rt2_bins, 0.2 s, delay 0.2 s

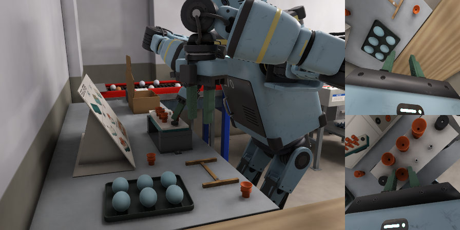R 347 -7 117, 39 -24 -89, -54 -84 -1, 29. L 424 438 240, 0 0 -100, -38 93 0, 38. Base. Camera 643 988 404, -26 -93 -27, -96 28 -2

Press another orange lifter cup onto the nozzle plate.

0 129 127 123 128 128 128 254 128 128 128 128 128 128 167 128 128 128
